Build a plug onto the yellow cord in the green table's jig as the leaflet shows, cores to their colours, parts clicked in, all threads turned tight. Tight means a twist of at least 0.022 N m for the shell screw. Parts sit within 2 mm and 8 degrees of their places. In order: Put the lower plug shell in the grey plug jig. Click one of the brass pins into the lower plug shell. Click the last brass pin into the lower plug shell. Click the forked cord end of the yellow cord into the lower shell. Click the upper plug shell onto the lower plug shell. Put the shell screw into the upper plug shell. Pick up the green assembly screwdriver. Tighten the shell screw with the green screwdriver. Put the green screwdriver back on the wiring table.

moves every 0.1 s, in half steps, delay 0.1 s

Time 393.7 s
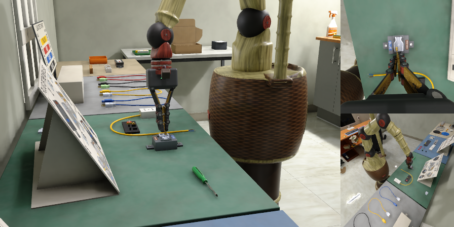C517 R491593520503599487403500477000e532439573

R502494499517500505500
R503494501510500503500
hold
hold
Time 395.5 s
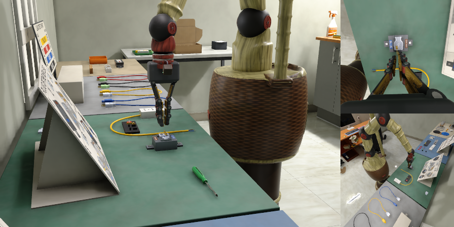C517 R491588520500600497403499477005e535436571

hold
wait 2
R501496497
R502498493502500499500
R501502485504500501500
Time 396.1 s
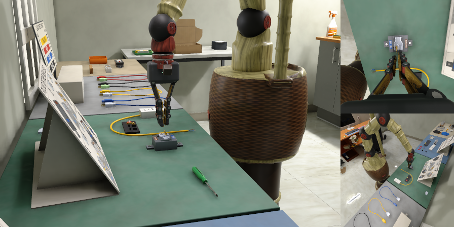C517 R491588519500600497403500477005e535436570

R501504478507500502500
R502504476507502502500
R502504476507502502500
R502506482
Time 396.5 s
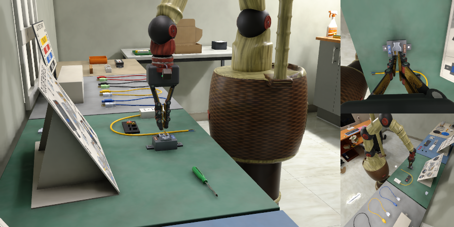C517 R490589514500600502402500478005e535438566

R502506487503500501500
R502508495
R502510499
R503510501500500500500
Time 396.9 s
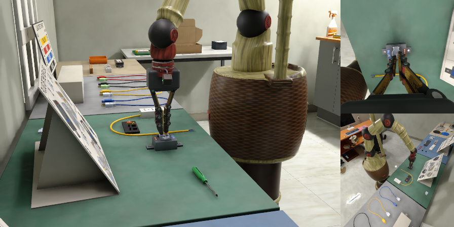C517 R490591512499600504402500478005e534441562

R501510502
R501512502
R503512501
R503512501
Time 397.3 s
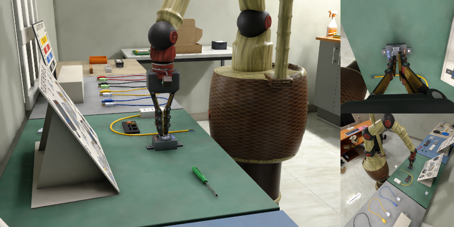C517 R490592512499600504402500478004e533442561

hold
hold
R503506503498500501510
R501500504
R500486506498496501500
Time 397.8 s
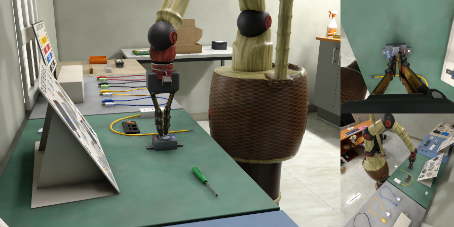C517 R490593512500600504402501478004e533442561

R497474510500490500500
R487464522499478498500
R477464536498466494500
R461472550497448492500
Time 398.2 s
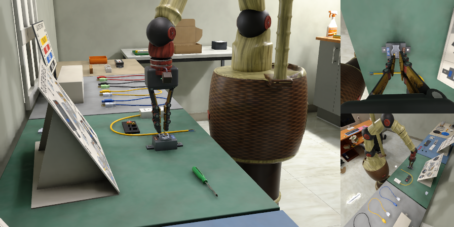C517 R489589513500600504404501470014e534440564

R450482562499434490500
R442492569499426490500
R439496573497422491500
R438498575496420489500
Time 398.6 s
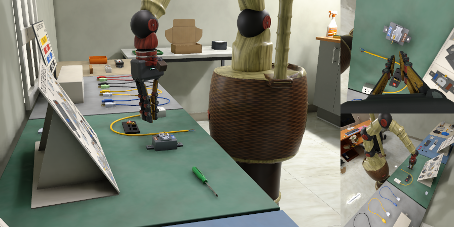C517 R479585525505600503426506433014e528438571

R438496575494420489500
R439504573494422489500
R444514569492422490500
R452522557493430492500
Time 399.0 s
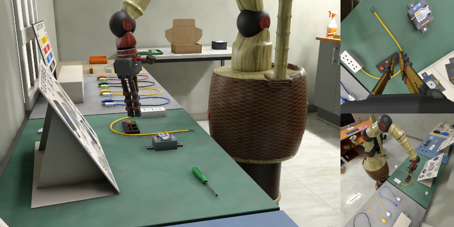C517 R466586540512599503474506404014e519441578

R462526548494440494500
R476524534496456495500
R485518522497470497500
R495508510
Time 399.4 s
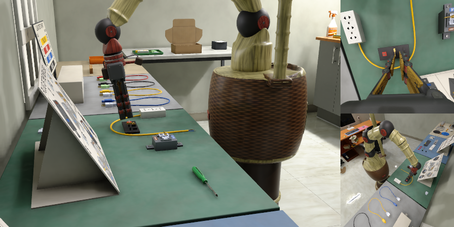C517 R457591550517598504517501401014e510446581

hold
hold
hold
hold
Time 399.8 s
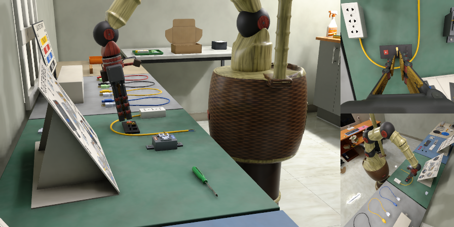C517 R456593551517598504523500403014e509447581

R501502502500498500500
R501506502
R501512502
R503516501
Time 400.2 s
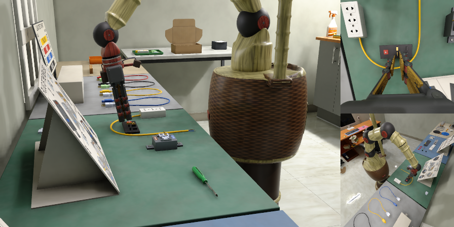C517 R456594551517598505524500403014e508448581

R503518503
R503514503498498501500
R501506502
R501502502
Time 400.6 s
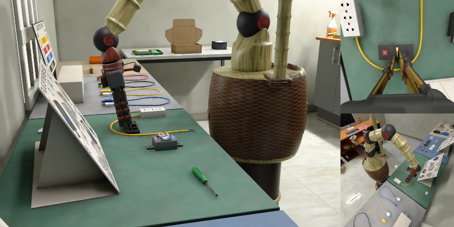C517 R456598551517598504524500403014e507450580

hold
hold
R503496501501500502486
hold
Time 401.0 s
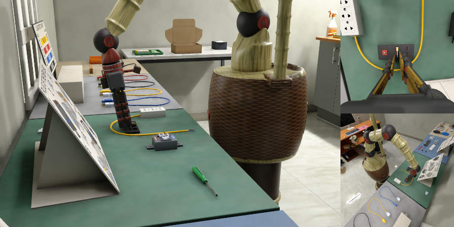C517 R456598551517598504525500403014e506451580

hold
hold
hold
hold
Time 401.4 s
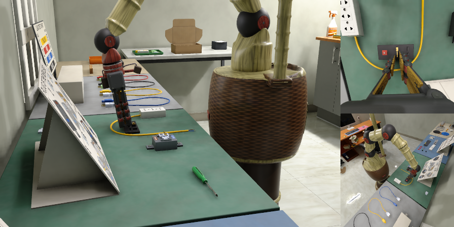C517 R456598551516599504525500403009e507450580

hold
hold
hold
hold
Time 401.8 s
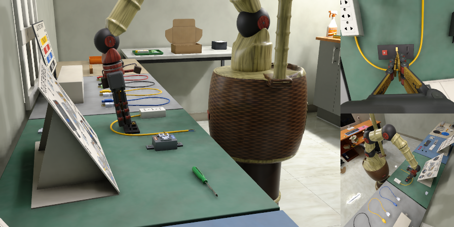C517 R456598551516599504525500403000e507450580

hold
hold
R503492503
R503486501500502500500
R506474498502508499500
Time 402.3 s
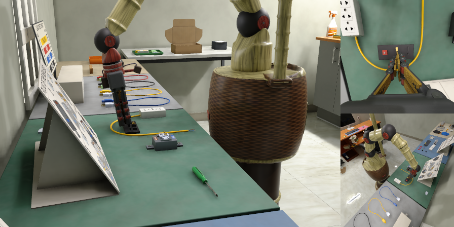C517 R456598551516599504525500403000e507450580

R512466492503518501500
R521458482506532504500
R530454472510546505500
R540458463513558506500
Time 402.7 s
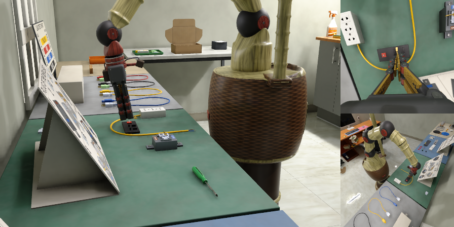C517 R459591548515599505508504400000e511446580

R545468454513568506500
R552480450512572509500
R553488447512572509500
R557494446512572509500
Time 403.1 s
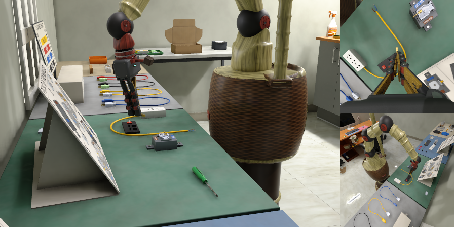C517 R469586537512599508455513412000e520441574

R556496444512574509500
R556498444510574511500
R555500446508572512500
R549504453508566510500
